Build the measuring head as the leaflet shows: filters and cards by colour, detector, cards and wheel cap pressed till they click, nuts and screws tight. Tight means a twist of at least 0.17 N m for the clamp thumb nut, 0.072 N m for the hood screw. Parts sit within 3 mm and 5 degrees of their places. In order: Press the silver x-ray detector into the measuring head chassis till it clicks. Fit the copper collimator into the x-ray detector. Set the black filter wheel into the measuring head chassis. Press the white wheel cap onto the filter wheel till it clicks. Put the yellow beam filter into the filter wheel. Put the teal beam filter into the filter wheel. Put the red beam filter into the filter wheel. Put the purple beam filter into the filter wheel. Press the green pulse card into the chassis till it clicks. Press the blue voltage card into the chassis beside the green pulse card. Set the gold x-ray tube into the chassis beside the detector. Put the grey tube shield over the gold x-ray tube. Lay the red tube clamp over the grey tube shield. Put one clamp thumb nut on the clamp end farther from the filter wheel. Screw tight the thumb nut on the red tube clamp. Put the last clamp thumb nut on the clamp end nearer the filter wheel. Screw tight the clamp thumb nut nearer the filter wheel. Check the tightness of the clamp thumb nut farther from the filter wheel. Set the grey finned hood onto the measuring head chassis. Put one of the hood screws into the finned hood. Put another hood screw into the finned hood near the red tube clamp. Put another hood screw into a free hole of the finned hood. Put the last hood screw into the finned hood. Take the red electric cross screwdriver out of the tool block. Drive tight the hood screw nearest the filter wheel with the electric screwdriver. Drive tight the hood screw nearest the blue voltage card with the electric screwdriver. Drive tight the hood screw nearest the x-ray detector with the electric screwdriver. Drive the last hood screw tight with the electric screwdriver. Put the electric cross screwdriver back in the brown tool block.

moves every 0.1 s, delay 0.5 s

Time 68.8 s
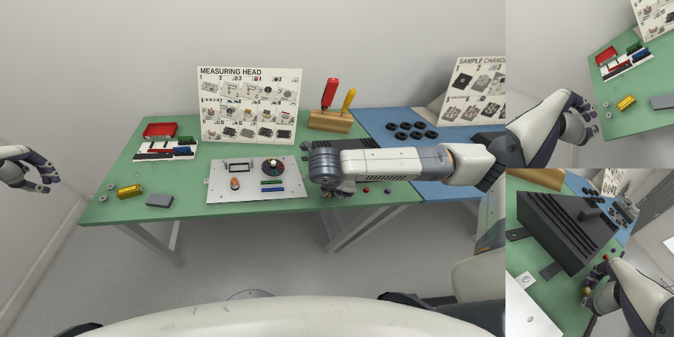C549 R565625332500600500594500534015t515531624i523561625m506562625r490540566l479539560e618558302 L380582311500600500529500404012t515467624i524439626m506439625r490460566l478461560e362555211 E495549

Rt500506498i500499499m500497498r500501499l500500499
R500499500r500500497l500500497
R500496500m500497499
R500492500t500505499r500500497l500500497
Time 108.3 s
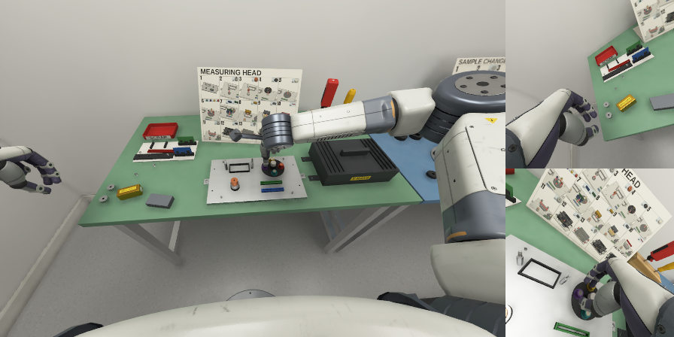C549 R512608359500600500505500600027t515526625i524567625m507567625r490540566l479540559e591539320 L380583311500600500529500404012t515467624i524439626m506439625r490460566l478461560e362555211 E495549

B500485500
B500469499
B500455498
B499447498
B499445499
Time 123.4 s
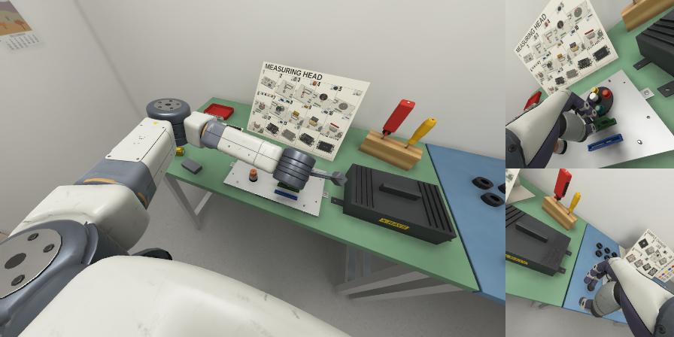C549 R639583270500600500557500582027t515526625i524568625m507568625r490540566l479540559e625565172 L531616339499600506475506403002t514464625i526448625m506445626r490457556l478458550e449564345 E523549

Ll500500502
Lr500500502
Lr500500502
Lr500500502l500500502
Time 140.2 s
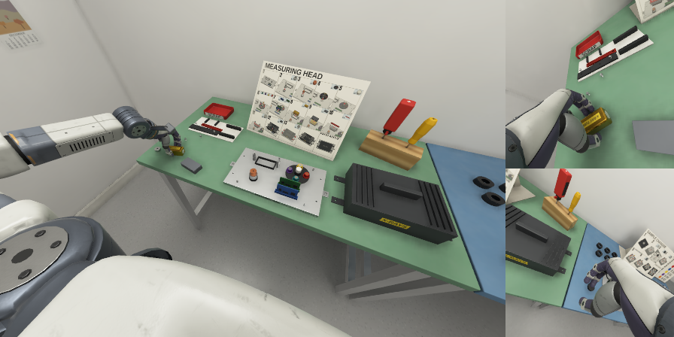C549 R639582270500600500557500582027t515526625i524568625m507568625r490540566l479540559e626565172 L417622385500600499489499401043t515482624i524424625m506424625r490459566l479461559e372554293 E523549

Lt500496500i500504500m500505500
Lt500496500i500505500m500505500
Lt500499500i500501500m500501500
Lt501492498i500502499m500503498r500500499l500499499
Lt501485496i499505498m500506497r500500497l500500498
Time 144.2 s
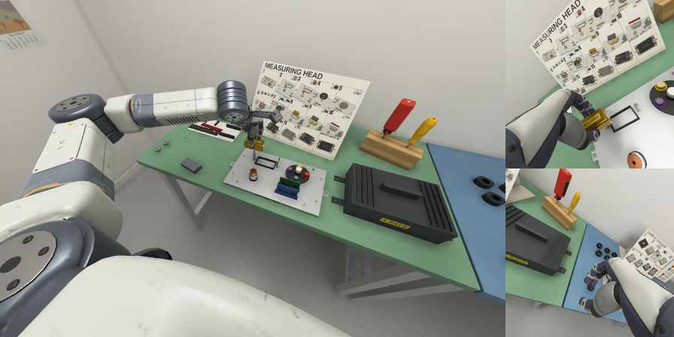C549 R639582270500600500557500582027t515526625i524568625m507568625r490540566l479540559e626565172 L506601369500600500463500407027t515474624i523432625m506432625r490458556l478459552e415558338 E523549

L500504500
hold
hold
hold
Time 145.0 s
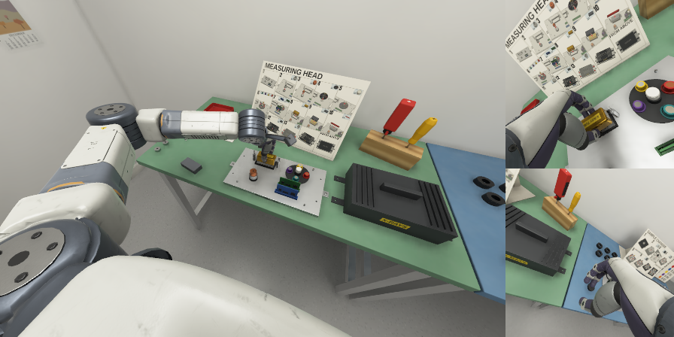C549 R639582270500600500557500582027t515526625i524568625m507568625r490540566l479540559e626565172 L513615367500600500461500408027t515474624i523432625m506432625r490458556l478459552e419563340 E523549

L500506500
L500505500
L499505500
hold
hold
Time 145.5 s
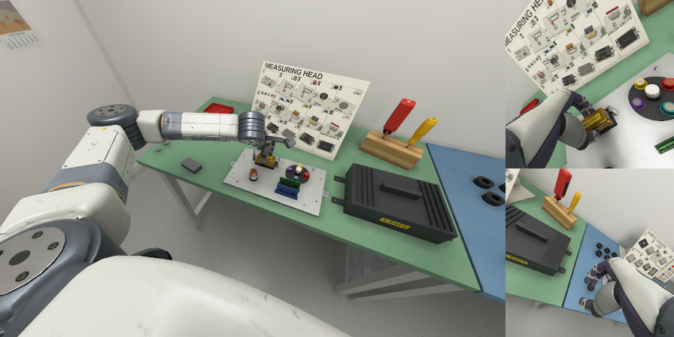C549 R639582270500600500557500582027t515526625i524568625m507568625r490540566l479540559e626565172 L513618367499600500461500408027t515474624i523432625m506432625r490458556l478459552e419564339 E523549

hold
L500501500t500492498i500504499m500504499r500499500
Lt501500500i500500501m500501500r500500499
Lt500502500i500498500m500498500r500501500
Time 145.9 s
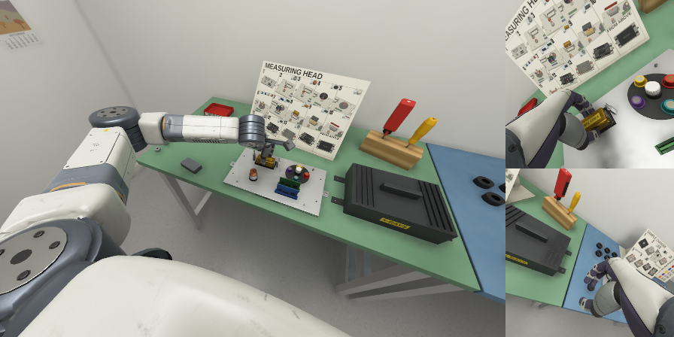C549 R639582270500600500557500582027t515526625i524568625m507568625r490540566l479540559e626565172 L512619368499600500461500408028t515475624i524432625m506432625r490458556l478459552e419565339 E523549

Lt500504500i500496500m500496500r500501500
Lt500507500i500493500m500493500r500501502l500500502
Li500494500m500494500r500501504l500501504
Li500497500r500501507l500501502
Ll501502503
Lr500500504l501501503
Lr500500502l501501503
Lr500500502
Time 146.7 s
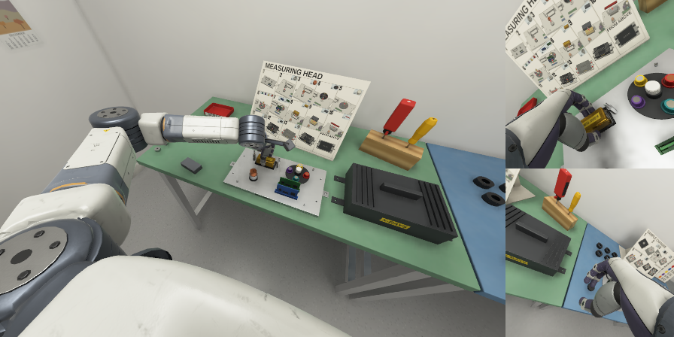C549 R639582270500600500557500582027t515526625i524568625m507568625r490540566l479540559e626565172 L512619367499600500461500408039t515480624i524426625m506426625r490459557l478459553e419565339 E523549

Ll500500502
hold
hold
L500491500
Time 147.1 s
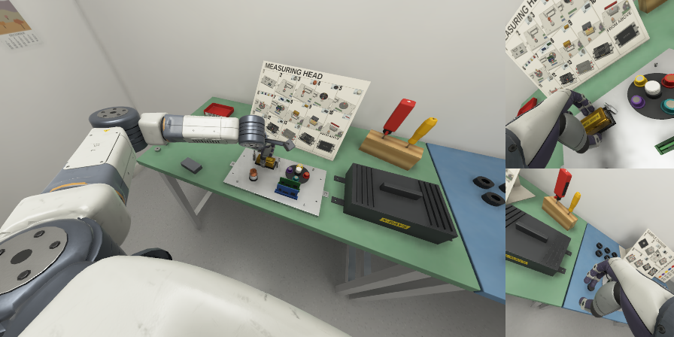C549 R639582270500600500557500582027t515526625i524568625m507568625r490540566l479540559e626565172 L512619367499600500461500408043t515483624i524424625m506424625r490460564l479461557e419565339 E523549

L499480500t500504500i500496500m500496500
L494468500
L487463499500501500500e485479496
L470472499500503500500
L455485499500504500500i500499500
L447498499499504500500
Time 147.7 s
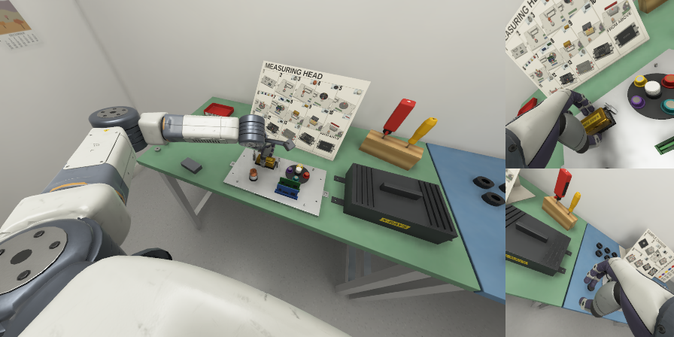C549 R639582270500600500557500582027t515526625i524568625m507568625r490540566l479540559e626565172 L512615367499600500461500408045t515483624i524423625m506423625r490460566l479461559e419564339 E523549

L445506499499504500500
L445510499500504500500
L446510499500504500500
L445509498500505500500
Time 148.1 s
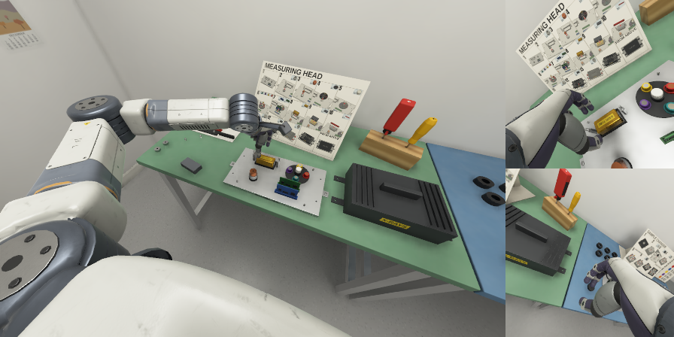C549 R639582270499600500557500582027t515526625i524568625m507568625r490540566l479540559e625565172 L500604367499600500458500409051t515486624i524420625m506420625r490460566l479461559e407558334 E523549

L445509499500505500500
L446509499500504500500
L446509499500504500500
L449509499500504500500
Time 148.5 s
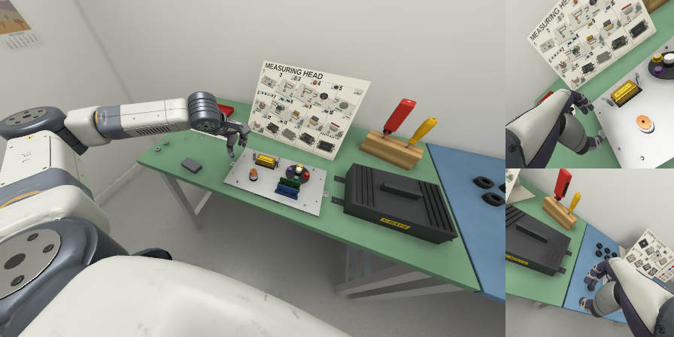C549 R639582270499600500557500582027t515526625i524568625m507568625r490540566l479540559e626565172 L480606367500600500453500412052t515487624i524420625m506420625r490460566l479461559e386558317 E523549

L455509499500504500500
L469513499
L484515500
L494511500
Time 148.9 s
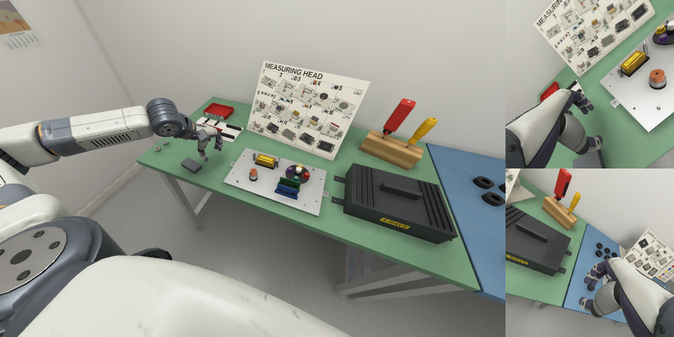C549 R639582270500600500557500582027t515526625i524568625m507568625r490540566l479540559e626565172 L456610366500600500447500415052t515487624i524420625m506420625r490460566l479461559e373554297 E523549

hold
L500500500
hold
hold
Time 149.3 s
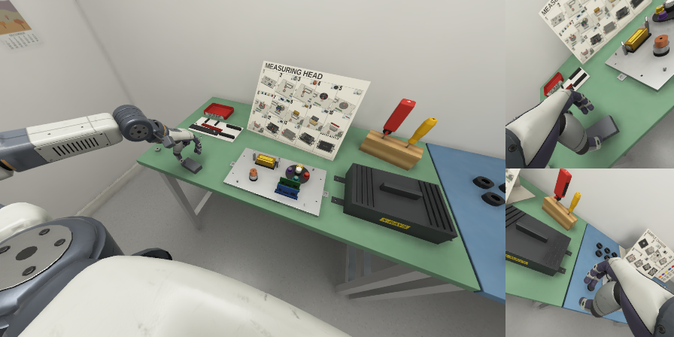C549 R639582270500600500557500582027t515526625i524568625m507568625r490540566l479540559e626565172 L440616365500600500443501418052t515487624i524420625m506420625r490460566l479461559e370552287 E523549

hold
L500506500499501500500
L500512500
L500515501
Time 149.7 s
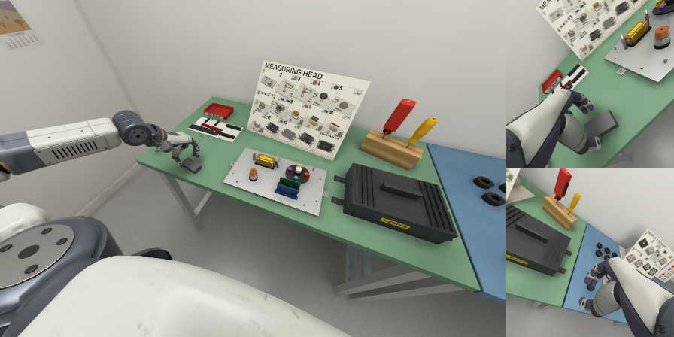C549 R639582270500600500557500582027t515526625i524568625m507568625r490540566l479540559e626565172 L439617365500600501443501418052t515487624i524420625m506420625r490460566l479461559e369552287 E523549

L500514501
L500511500
L500507500
L500503500
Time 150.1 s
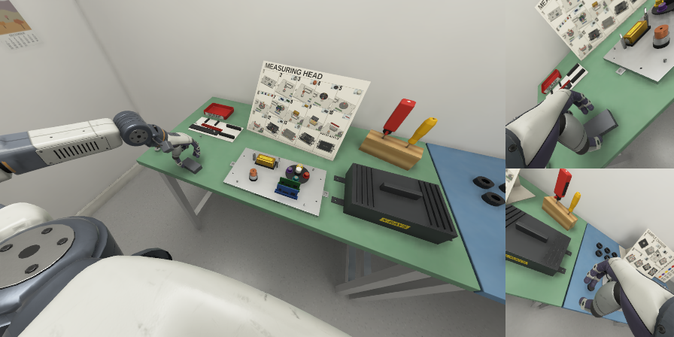C549 R639582270500600500557500582027t515526625i524568625m507568625r490540566l479540559e626565172 L439620365500600500443500418052t515487624i524420625m506420625r490460566l479461559e370552288 E523549

L500501500
hold
Lt500495500i500505500m500505500
hold
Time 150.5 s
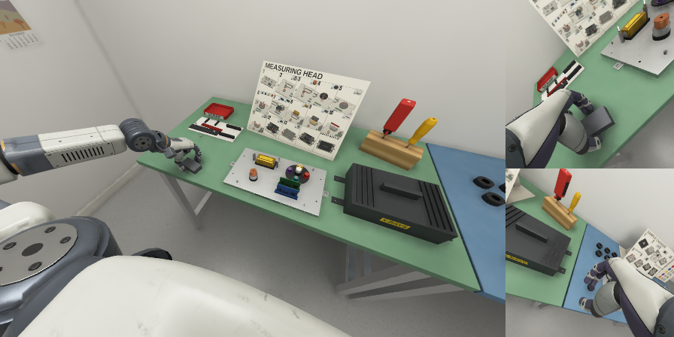C549 R639582270500600500557500582027t515526625i524568625m507568625r490540566l479540559e626565172 L439624366500600500443500418052t515487624i524420625m506420625r490460566l479461559e370553289 E523549

Lt500495500i500505500m500505500
Lt500496500i500505500m500505500
Lt500496500i500505500m500505500
Lt500496500i500505500m500505500
Lt500501500i500501500m501500500
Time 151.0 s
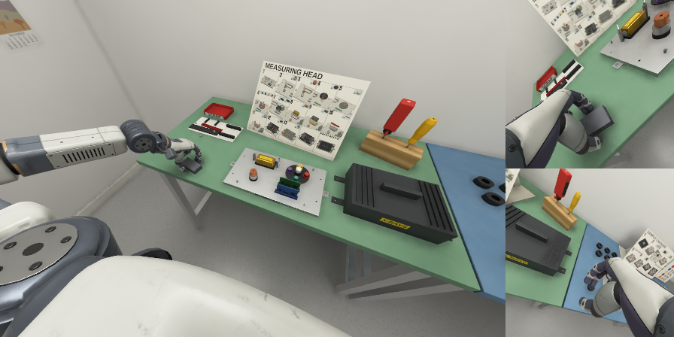C549 R639582270500600500557500582027t515526625i524568625m507568625r490540566l479540559e626565172 L439624366500600500443500418047t515484624i524422625m506422625r490460566l479461559e370553289 E523549

Lt500494499i500503499m500502499
Lt501487498i499506499m500505498r500500497l500499498
Lt501482496i499508498m500508497l501500497
L500498500r500500497l501499497
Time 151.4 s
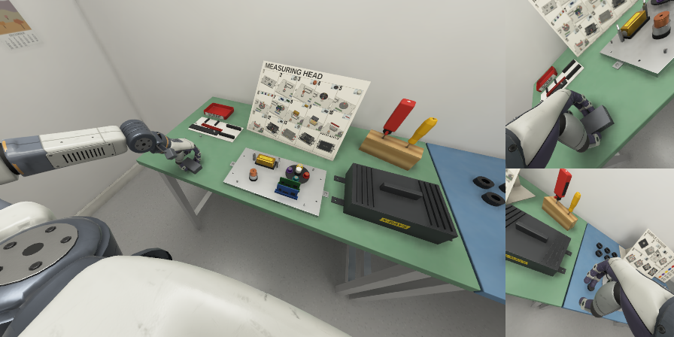C549 R639582270500600500557500582027t515526625i524568625m507568625r490540566l479540559e626565172 L439624366500600500443500418037t515481625i524428626m506428625r490460566l479461559e370553289 E523549

L500494500t501483496i499509498m500509498r500500497l501499498
L500489500m499509498r500500497l500500498
L500484500r500500497l500500498e498503497
L500482500r500500497l500500498
L501482500
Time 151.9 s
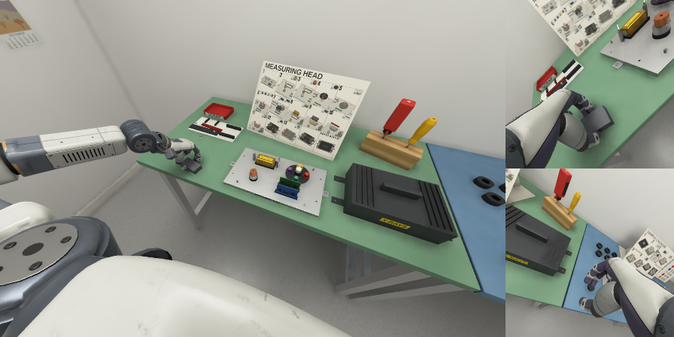C549 R639582270500600500557500582027t515526625i524568625m507568625r490540566l479540559e626565172 L439624365500600499443500418034t515478624i524429625m507429625r490460563l479461556e370553289 E523549

L500487500r500499498l500499498
L500494500
hold
Lr499499499l500499499
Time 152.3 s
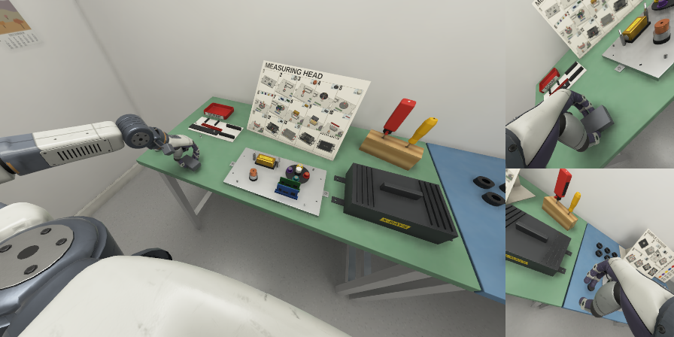C549 R639582270500600500557500582027t515526625i524568625m507568625r490540566l479540559e626565172 L439618366500600500443500418034t515478624i524429625m506429625r490460559l479460554e370553287 E523549

hold
L505498500
L512496500500499500500r500498499
L523494500500498500500
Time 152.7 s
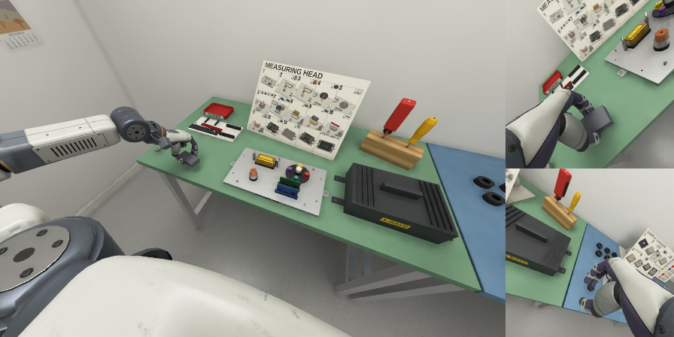C549 R639582270500600500557500582027t515526625i524568625m507568625r490540566l479540559e626565172 L439615366500600500443500418034t515478624i524429625m506429625r490459557l478459551e369552287 E523549

L535492501500497500500
L543490501500497500500
L549488501500497500500
L551488501500496500500e524505543
L552487501501496500500e529503544
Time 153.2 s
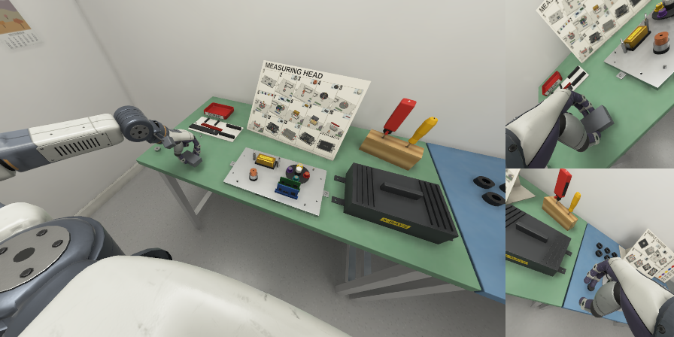C549 R639582270500600500557500582027t515526625i524568625m507568625r490540566l479540559e626565173 L446613366500600499444500417034t515478624i524429625m506429625r490457556l478458551e371553290 E523549

L551487501501497500500e533501543
L551488500500497500500
L551488501500496500500
L552488501500496500500
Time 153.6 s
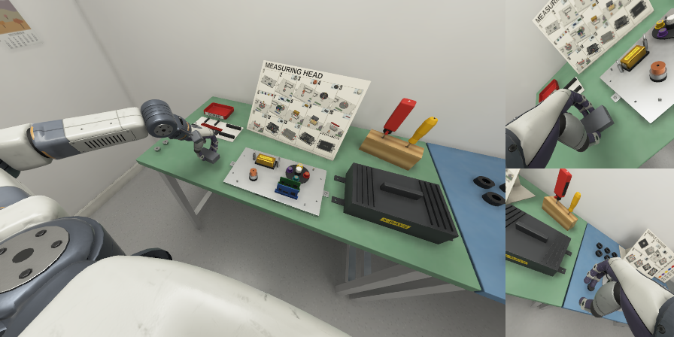C549 R639582270500600500557500582027t515526625i524568625m507568625r490540566l479540559e626565172 L464610366500600499448499414034t515478624i524429625m506429625r490457556l478458551e378556306 E523549

L551488501501496500500
L552490501501496500500
L546499501500497500500
L534513500500498500500e534504516
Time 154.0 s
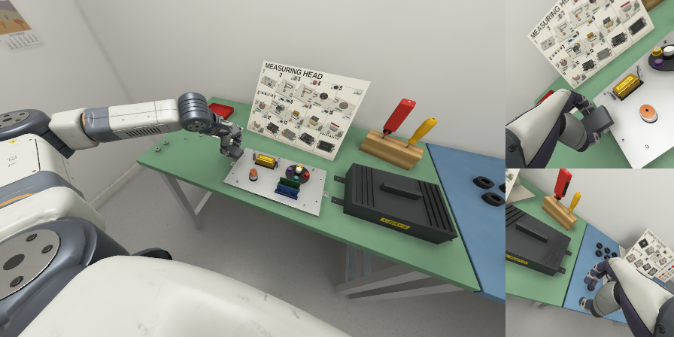C549 R639582270500600500557500582027t515526625i524568625m507568625r490540566l479540559e626565172 L489604367500600500454500411034t515478624i524429625m506429625r490457556l478458551e394557324 E523549

L520522500e519508508
L508522500e509508503
L501516500
L499507500
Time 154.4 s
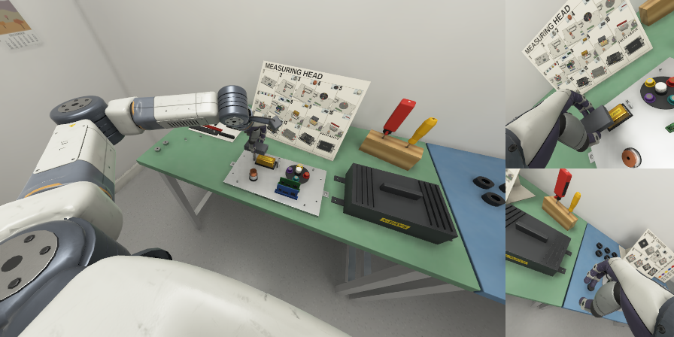C549 R639582270500600500557500582027t515526625i524568625m507568625r490540566l479540559e626565172 L508602367500600500458500409034t515478624i524429625m506429625r490457556l478458551e414558338 E523549

hold
hold
hold
L499502500
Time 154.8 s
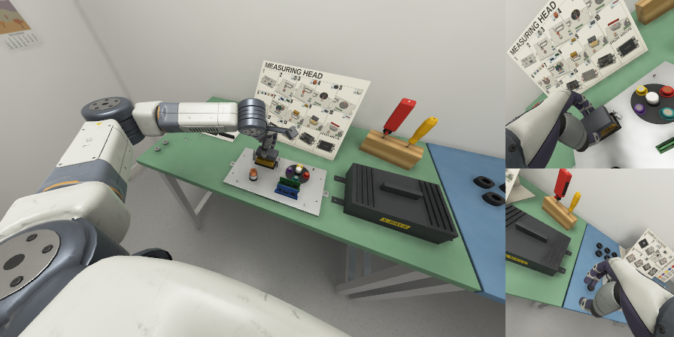C549 R639582270500600500557500582027t515526625i524568625m507568625r490540566l479540559e626565172 L513610368499600500459500409034t515478624i524429625m506429625r490457556l478458551e419560340 E523549

L499505500500499499500
L499506500
L499505500500500500500
L500503500
L500502499
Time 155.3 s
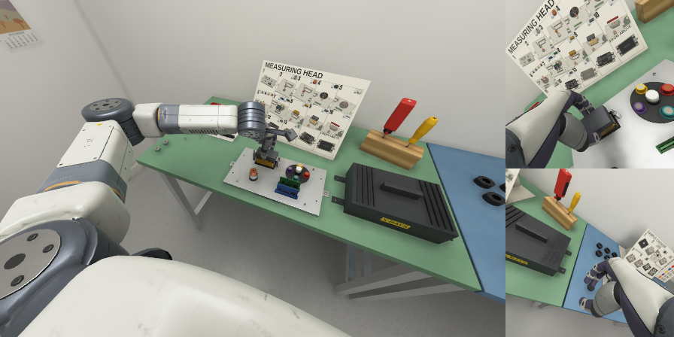C549 R639582270500600500557500582027t515526625i524568625m507568625r490540566l479540559e626565173 L513611368500600500459500409034t515478624i524429625m506429625r490457556l478458551e419561340 E523549

L500501499
hold
hold
L500503500
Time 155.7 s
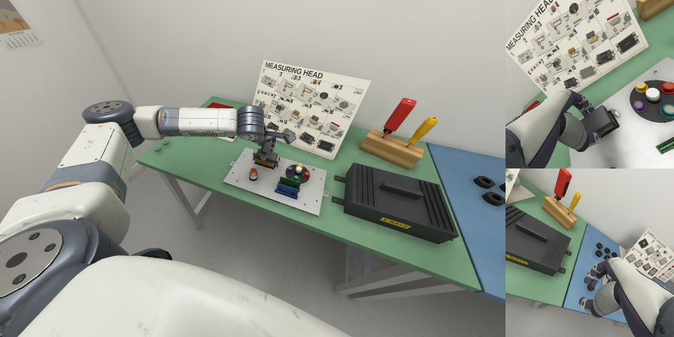C549 R639582270500600500557500582027t515526625i524568625m507568625r490540566l479540559e626565172 L513613368500600500459500409034t515478624i524429625m506429625r490457556l478458551e419562339 E523549

L500506500
L500507500
L500506500t501487498i500507499m500507498
Lt500496499i500502499m500502499
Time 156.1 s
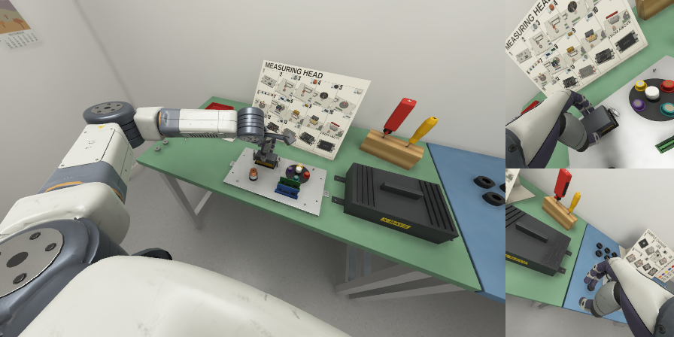C549 R639582270500600500557500582027t515526625i524568625m507568625r490540566l479540559e626565172 L513614367500600500459500409034t515478624i524429625m506429625r490457556l478458551e419562339 E523549

Lt500501500i500499500m500499500
L500501500t500503500i500497500m500497500
Lt500505500i500495500m500495500
Lt500508500i500492500m500491500r500502504l501502502
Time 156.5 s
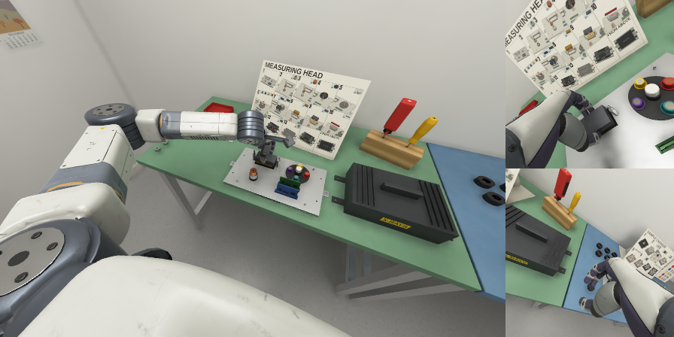C549 R639582270500600500557500582027t515526625i524568625m507568625r490540566l479540559e626565172 L513617368500600500459500409034t515478624i524429625m506429625r490457556l478458551e419564339 E523549

Lt500506500i500494500m500493500r500501504l501503503
Lt500503500m500497500r500502507l500502506
hold
Lr500500503l500500503
Lt500499500r500500502l501500502
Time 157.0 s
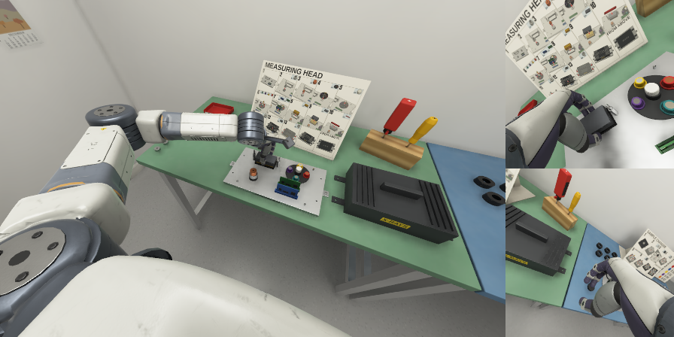C549 R639582270500600500557500582027t515526625i524568625m507568625r490540566l479540559e626565173 L513617368500600500459500409043t515483624i524424625m506425625r490457556l478458551e419564339 E523549

Lr500500502
Ll500500502
Lr500500501l500500501
hold
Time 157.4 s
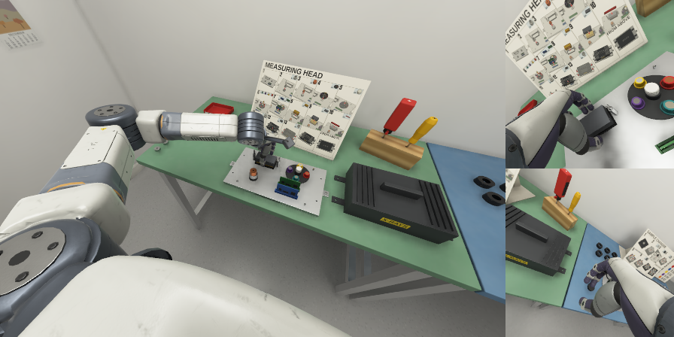C549 R639582270500600500557500582027t515526625i524568625m507568625r490540566l479540559e626565173 L513617368500600500459500409052t515487624i524420625m506420625r490459563l478461557e419564339 E523549

hold
L500496500
L500492500
L500491500
L500492500
L500495500
hold
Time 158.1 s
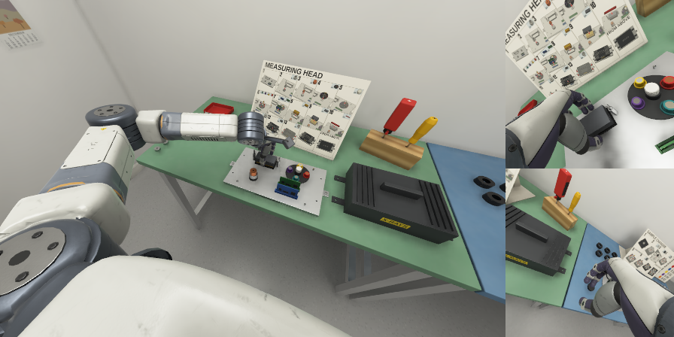C549 R639582270500600500557500582027t515526625i524568625m507568625r490540566l479540559e626565173 L513616368500600500459500409052t515487624i524420625m506420625r490459566l479461559e419564339 E523549

hold
hold
Lt500503501i499496501m500505498
Lt500511501i497488501m499521488
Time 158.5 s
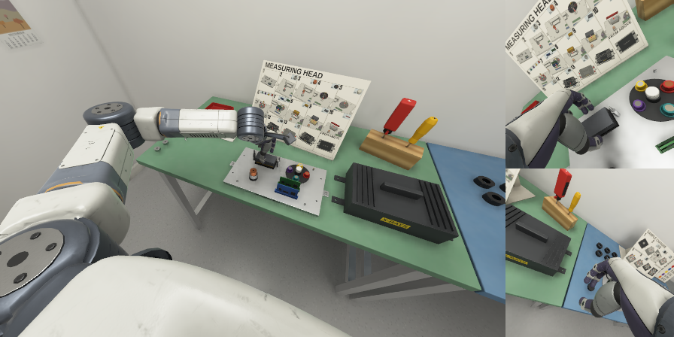C549 R639582270500600500557500582027t515526625i524568625m507568625r490540566l479540559e626565173 L513613368500600500459500409052t515487624i524420625m506420625r490459566l479461559e419563339 E523549

Lt500519500i495480500m499533469
Lt500521498i494482498m500529460
Li494488497m501514468
Lt500507498m501504484
Lm501502493
Lm500500495
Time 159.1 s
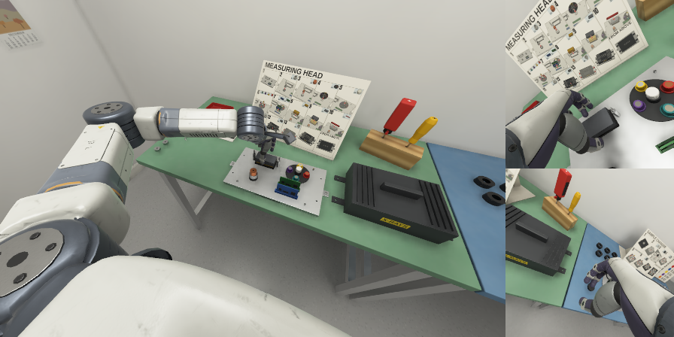C549 R639582270500600500557500582027t515526625i524568625m507568625r490540566l479540559e626565173 L513613368500600500459500409058t515498625i521407627m505443611r490459566l479461559e419562339 E523549

Lm500499496
L500496500
L499487501
L493482507t500485501i500516501
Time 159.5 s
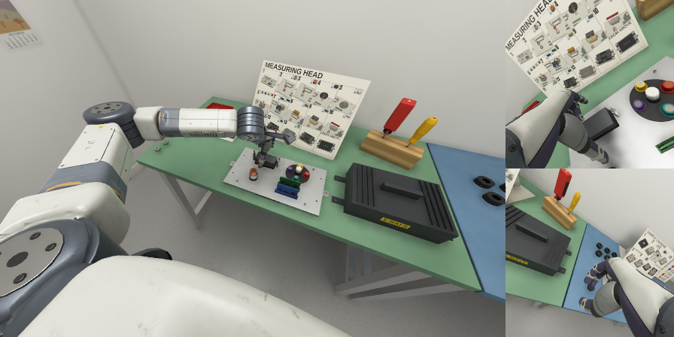C549 R639582270500600500557500582027t515526625i524568625m507568625r490540566l479540559e626565173 L513613368500600500459500409070t515512623i515395624m506458578r490459566l479461559e419562339 E523549

L482485517499500500500t500483499i500518498
L471493527t500485496i500514495e477492490
L464500535t500489490i501513483e476494488
L461505538499501501500t501489485i501511486
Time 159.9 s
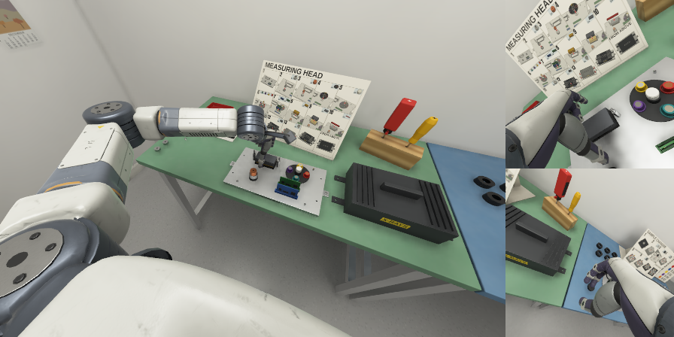C549 R639582270500600500557500582027t515526625i524568625m507568625r490540566l479540559e626565172 L513611368500600500459500409071t515512623i515395624m506456574r490459566l479461559e419562339 E523549

L461508538t501488487i501510490
L461508538t501488492i501509497
L461507538500500500500t501491497i501505499
L460507537t501497499i501504500
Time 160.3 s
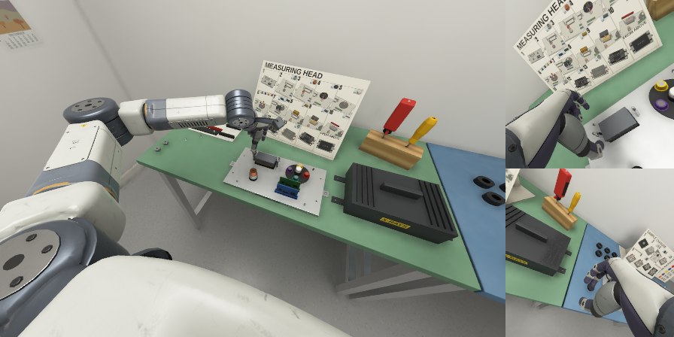C549 R639582270500600500557500582027t515526625i524568625m507568625r490540566l479540559e626565172 L502607378500600499459499409040t515492619i515417617m506456574r490459566l479461559e410559336 E523549

L460507537499500501500
L460508538t500501500e497498498
L462507538t500498500
L461507538500501501500t500499500i500502499
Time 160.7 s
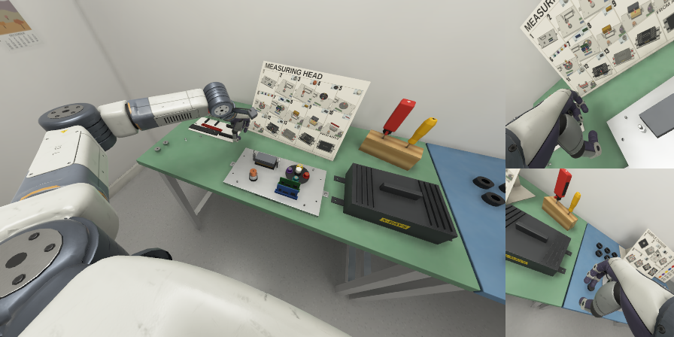C549 R639582270500600500557500582027t515526625i524568625m507568625r490540566l479540559e626565172 L485611395499600498458498409019t517478606i517430607m506456574r490459566l479461559e403560331 E523549

L461507538t500498500i499500500
L462507537t500498500i500503500m500500499
L465507534500500500500t500499500i500499500m500500499
L472509527i500499500m500500501
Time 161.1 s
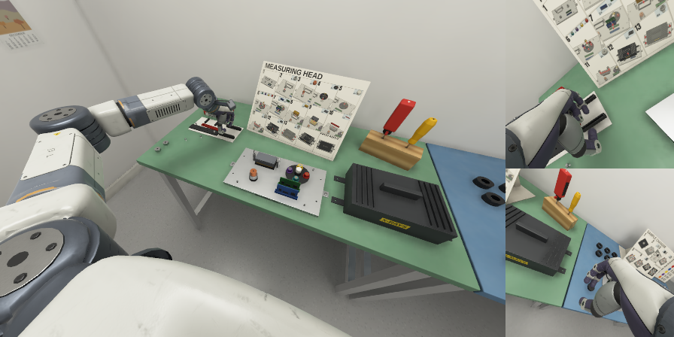C549 R639582270500600500557500582027t515526625i524568625m507568625r490540566l479540559e626565172 L467614411499600497458496409018t517477606i518431608m506456574r490459566l479461559e401560330 E523549

L482513517500500501500m500500501
L491512508
L497507503
L500502500
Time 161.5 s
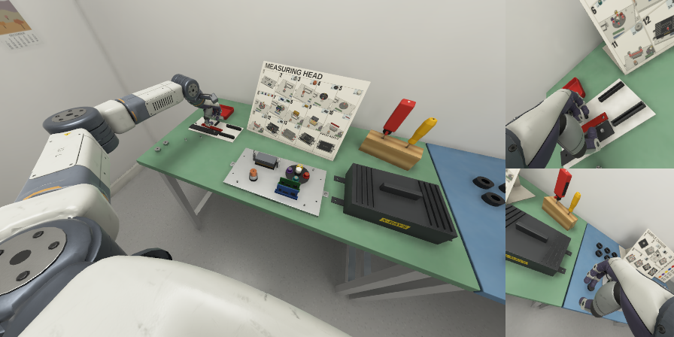C549 R639582270500600500557500582027t515526625i524568625m507568625r490540566l479540559e626565172 L450617428498600495457495410015t517474606i517432607m506456574r490459566l479461559e406563333 E523549

hold
hold
L500506502
L500512503
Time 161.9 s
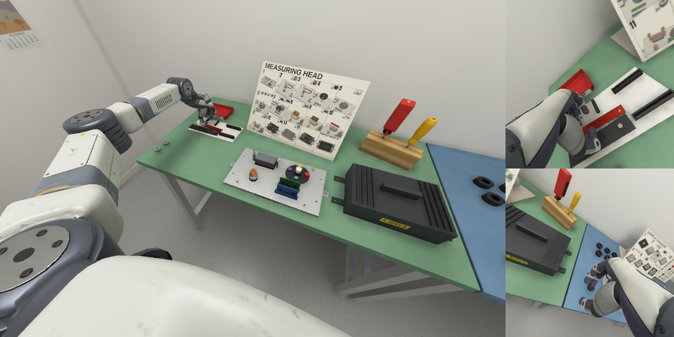C549 R639582270500600500557500582027t515526625i524568625m507568625r490540566l479540559e626565172 L446621431498600495457495410015t517475606i517431607m506456575r490459566l479461559e410565335 E523549

L501514502499500500500
L500511501
L500508500
L500505500
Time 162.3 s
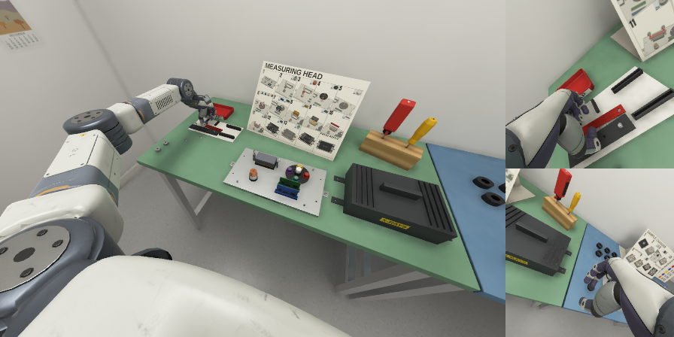C549 R639582270500600500557500582027t515526625i524568625m507568625r490540566l479540559e626565172 L446622431498600496457495410015t517475606i517431607m506456575r490459566l479461559e410565335 E523549

L501503500
L501503500
L500502500
hold
